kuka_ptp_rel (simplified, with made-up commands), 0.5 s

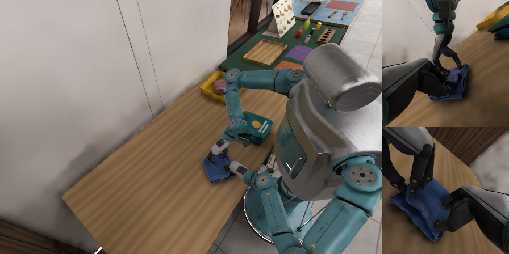R joints 83 38 -102 124 30 -68 79, 442 -75 829, -1 2 -100, 93 36 0, 43, tips 15 18 124, 21 76 125, 4 76 125. L joints 66 43 -99 131 -5 -49 78, 392 8 845, 23 -35 -91, -69 60 -40, 0, tips 15 -37 125, 20 -51 126, 4 -52 127. Torso joints 264. Base. Camera 548 473 1719, 3 -66 -75, -100 4 -7

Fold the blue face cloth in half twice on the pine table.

R: GRIP(45.4)
R: SET_thumb({thumb_x -0.5, thumb_y -1.1, thumb_z -0.1})
L: PTP_REL {A1 2.96, A2 -0.90, A3 -1.11, A4 1.28, A5 6.38, A6 -3.46, A7 -2.37}
L: GRIP(26.5)
L: SET_thumb({thumb_x -0.9, thumb_y 23.2, thumb_z 4.1})
L: SET_index({index_x 1.0, index_y -25.8, index_z 3.0})
L: SET_middle({middle_x -0.4, middle_y -20.0, middle_z 1.6})
